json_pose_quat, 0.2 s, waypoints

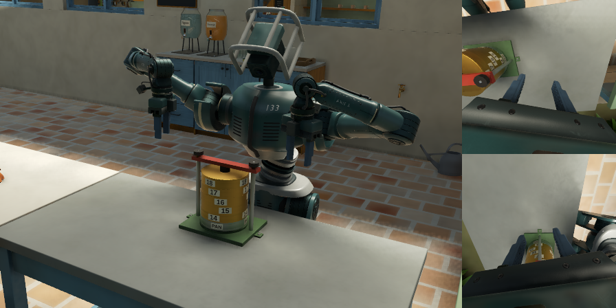R 346 -229 278, 1 -1 -100, -98 -22 0, 55. L 343 248 278, -1 -1 -100, 32 95 -1, 55. Base. Camera 1578 701 727, -83 -45 -32, -49 87 3
{"right": {"position": [0.346, -0.229, 0.278], "rotation": [0.001, 0.780, -0.626, 0.005], "gripper": 0.055}, "left": {"position": [0.343, 0.248, 0.278], "rotation": [0.003, -0.164, -0.986, 0.004], "gripper": 0.055}, "base": [0.000, 0.000, 0.000]}

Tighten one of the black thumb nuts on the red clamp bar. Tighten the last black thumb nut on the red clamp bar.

{"done": true}
